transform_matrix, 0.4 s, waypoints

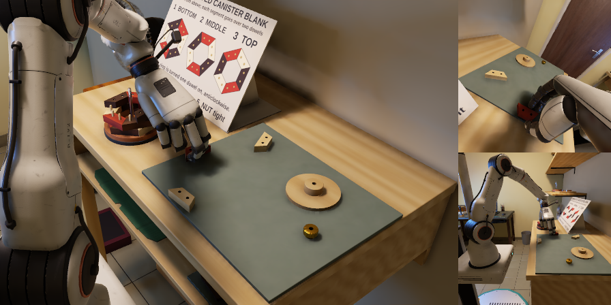R 469 282 38, 16 0 -99, 3 -100 1, 32, tips 21 40 176, 34 93 178, 9 93 178, -14 57 93, -30 55 85. Base. Camera -11 -499 661, 50 65 -57, 80 -60 2
matrix: 0.986 0.033 0.163 0.469 0.034 -0.999 -0.001 0.282 0.163 0.007 -0.987 0.038; gripper: 0.032; thumb: 0.021 0.040 0.176; index: 0.034 0.093 0.178; middle: 0.009 0.093 0.178; ring: -0.014 0.057 0.093; little: -0.030 0.055 0.085
base: 0.000 0.000 0.000

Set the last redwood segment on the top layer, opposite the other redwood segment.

matrix: 0.986 0.033 0.164 0.470 0.033 -0.999 0.001 0.282 0.164 0.004 -0.986 0.033; gripper: 0.021; thumb: 0.022 0.044 0.176; index: 0.034 0.087 0.178; middle: 0.009 0.087 0.178
